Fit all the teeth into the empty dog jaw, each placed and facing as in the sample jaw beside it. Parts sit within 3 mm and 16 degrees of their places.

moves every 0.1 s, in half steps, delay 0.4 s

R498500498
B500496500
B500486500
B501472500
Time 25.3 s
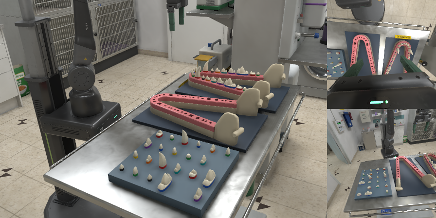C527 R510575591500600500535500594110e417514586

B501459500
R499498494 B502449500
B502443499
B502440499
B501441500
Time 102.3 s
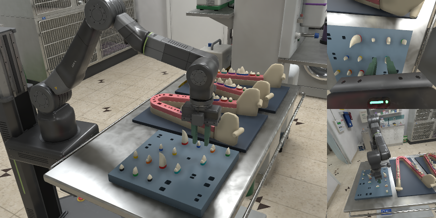C527 R525639457499600500590501456027e454544502

hold
hold
hold
hold
R499500504
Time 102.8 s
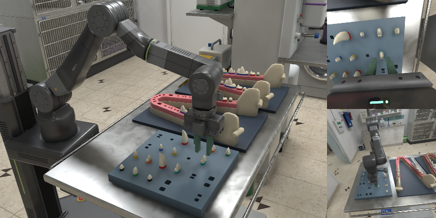C527 R526641453500600501587501450027e455546501

hold
R500498502
hold
R498498500
R498510500
R498530500
R498540500
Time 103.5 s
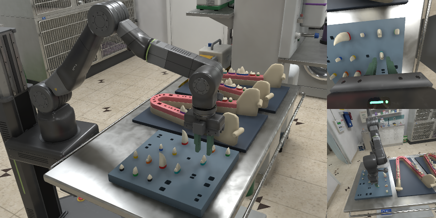C527 R526641453500600501587501450027e455546501

R498536500
R498524502498500498473
R498510502
R498500502500500500500
hold
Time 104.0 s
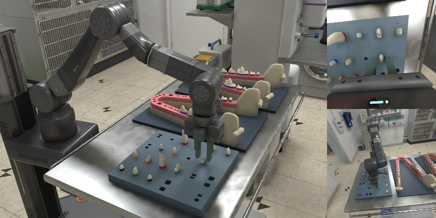C527 R526648453500600501587501450027e457548500

R498500500
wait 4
R498476500
R498452502
R497442513500494500500
R496448530500486500500
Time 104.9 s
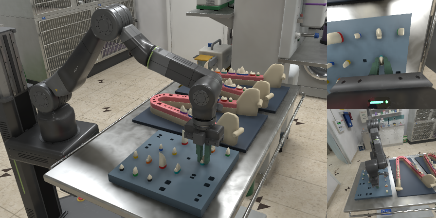C527 R526650454500600500587500450013e458549500

R496452556500474500500
R494452581500462500500
R494454602500450500500
R493456614500444500500
R492460619500442500500
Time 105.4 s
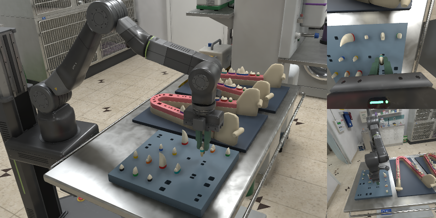C527 R526637460500600500592500460013e453542505

R492464619502442500500
R492470619502444502500
R492476619500444502500
R492486619500442500500
R492496619502442500500
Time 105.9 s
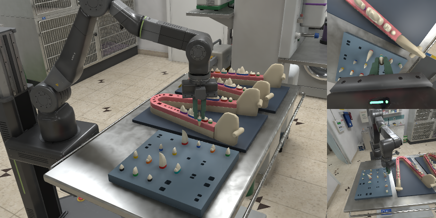C527 R525626491500600500599500511013e444532521

R492506619502442500500
R491514617500442500500
R493520616500444500500
R493524614502444500500
R492522604502448500500
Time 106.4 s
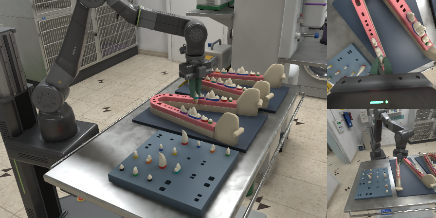C527 R524623523500600500579500562013e439528535

R491520590502456500500
R494516563502470500500
R496512538500482500500
R497504515500492500500
hold
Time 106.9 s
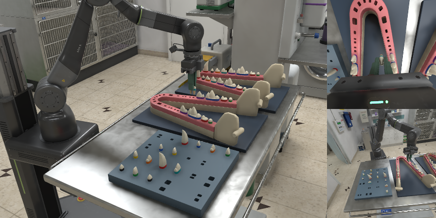C527 R523630553500600500539500592013e440530547

hold
R498498498
hold
hold
R497498497
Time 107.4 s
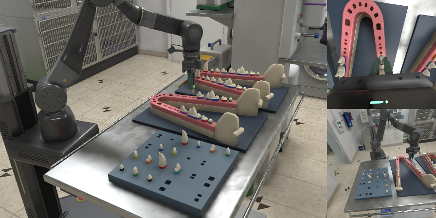C527 R523631558500600500531500595013e440531549

R497498495
hold
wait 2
R498512498
R498526498
R498530498
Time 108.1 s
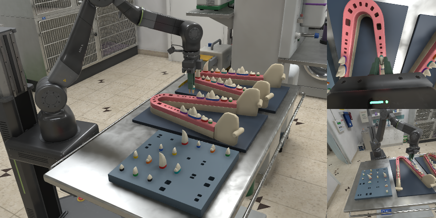C527 R522632558500600500532500595013e440531549

R498528498
R496524499
R496520499
R498514498
R498508498
R498504498
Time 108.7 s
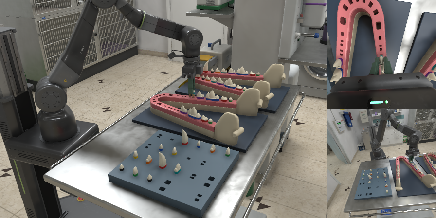C527 R523639558500600500532500595013e443533550

hold
hold
R498500498500500500510
R498500498500500500508
hold
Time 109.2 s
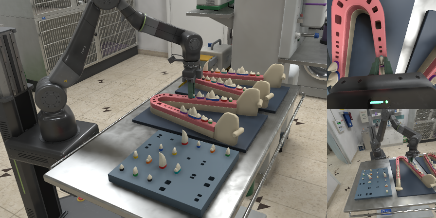C527 R523641558500600500532500595013e444534550

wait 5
R498478498
R497456497
R495448485500506500500
R493452469500514500506
R490464439500526500500
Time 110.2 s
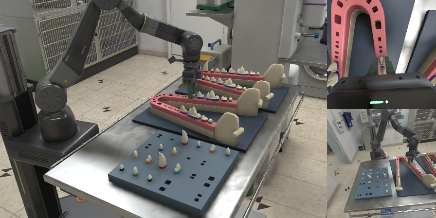C527 R523640558500600500532500595021e444533550

R486474411500538500500
R483482389500550500500
R482488375500556500500
R481494369500558500500
R481498369500558500500
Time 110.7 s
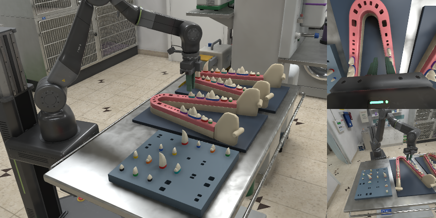C527 R521629545500600500549500587027e438529543

R481502369498556500500
R481504369498556500500
R481506371498558498500
R481510371498558498500
R479514371500558500500
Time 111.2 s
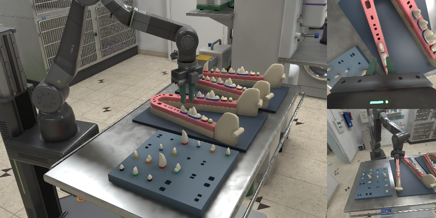C527 R515628510500600501587500549027e436526529

R481520371500558500500
R481524371498556500500
R482528373498556500500
R484528385498552500500
R486528403500544500500
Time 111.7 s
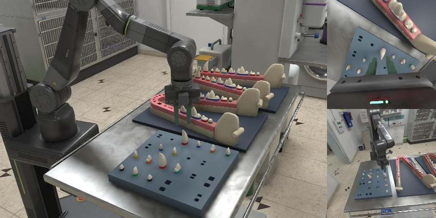C527 R510632474500600501600500496027e438530514

R489524433500530498500
R493518459498518498500
R496506482498508500500
hold
hold
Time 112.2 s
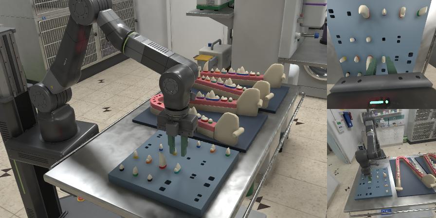C527 R505640446500600501589501453027e443537498

hold
hold
R501500504
hold
R499498504
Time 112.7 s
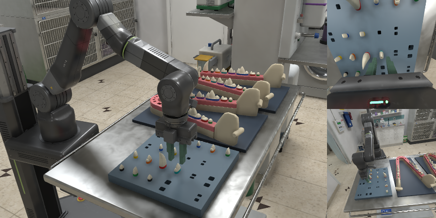C527 R505641443500600500587500450027e444538497

hold
hold
hold
R498520500
R498540500
R498542502
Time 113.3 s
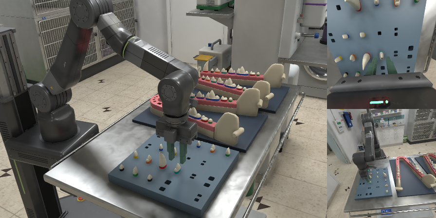C527 R505641444500600500587500450027e444538497

R500530502500500500473
R498516502
R498504500
hold
hold
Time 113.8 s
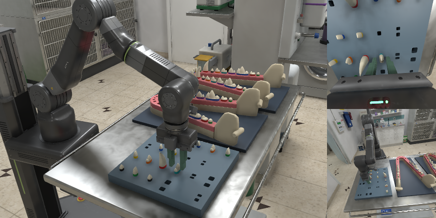C527 R505649444500600501587501450027e447541496

hold
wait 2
R498476502
R499452504
R499444515500494498500
R499448531500486500500
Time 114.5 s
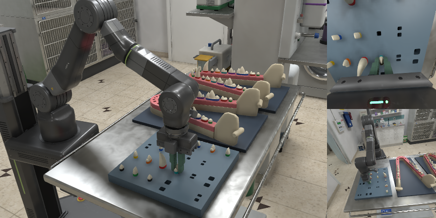C527 R505650444500600501587501450013e447541495

R497452562500474500500
R497456589500460500500
R496460612500450500500
R497464626500444500500
R496472630500442500500
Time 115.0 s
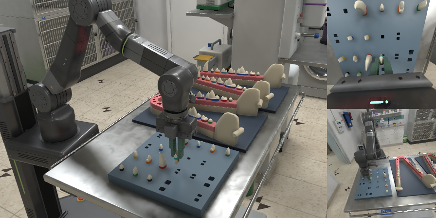C527 R506637451500600500592500460013e441534502

R496478630500442500500
R496488630502442502500
R496496630502440502500
R496502630502440500500
R496504628500442500500
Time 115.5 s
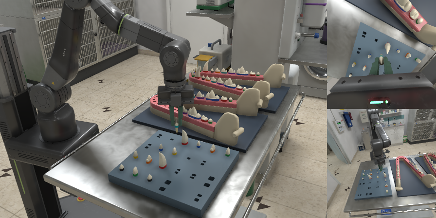C527 R506628484500600499599500512013e432525519

R497508615500448500500
R497512597502456500500
R497512568502470500500
R499510541502482500500
R498506517502490500500
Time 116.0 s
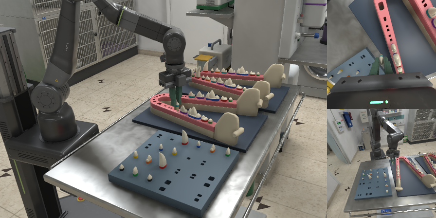C527 R506629519500600499579501562013e428523533

hold
R498498498
hold
hold
hold
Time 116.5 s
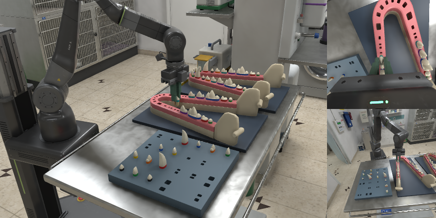C527 R506632530500600500567500574013e428523536

hold
R497498497
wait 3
R498514500
R498528500
R498532500
R498526498
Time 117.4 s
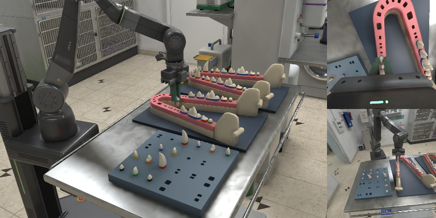C527 R506632529500600500567500574013e428523536

R498522498
R498520498
R498516500
R498510500
hold
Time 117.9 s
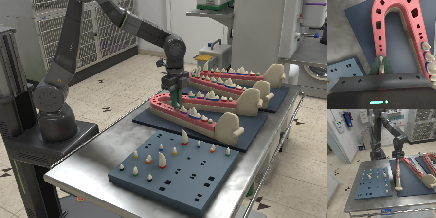C527 R506639529500600500567500574013e432525537

R498502498
hold
hold
R498502498500500500510
R498502498500500500508
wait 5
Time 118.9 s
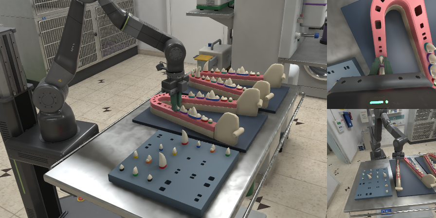C527 R506642529500600500567500574013e434525537

hold
R498482500
R500468498500502500500
R504456489500508500500
R510454473500516500505
R524454450500532500500
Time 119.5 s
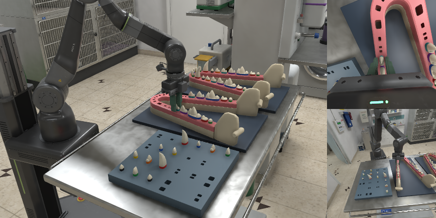C527 R506641529500600500567500574021e433525537

R535460427500548500500
R545476408500560500500
R551494396500568500500
R554510392498570500500
R554520392498570500500
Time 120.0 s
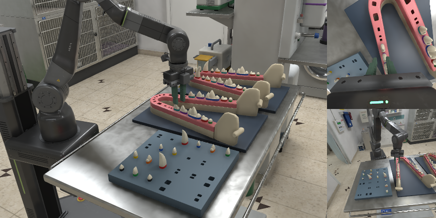C527 R511629519500600500583500556026e432524532

R554528392500570498500
R552534394500570498500
R547536406498564498500
R539534419498554498500
R526526443500538498500
